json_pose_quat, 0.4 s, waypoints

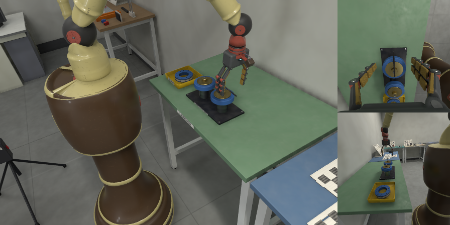R 604 -162 172, -3 10 -99, -95 -30 0, 108. Base. Camera 220 -1014 782, 9 78 -62, 97 -20 -11
{"arm": {"position": [0.604, -0.162, 0.172], "rotation": [0.029, -0.804, 0.592, 0.043], "gripper": 0.108}, "base": [0.000, 0.000, 0.000]}

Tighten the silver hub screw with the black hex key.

{"arm": {"position": [0.604, -0.162, 0.157], "rotation": [0.028, -0.805, 0.591, 0.039], "gripper": 0.055}}
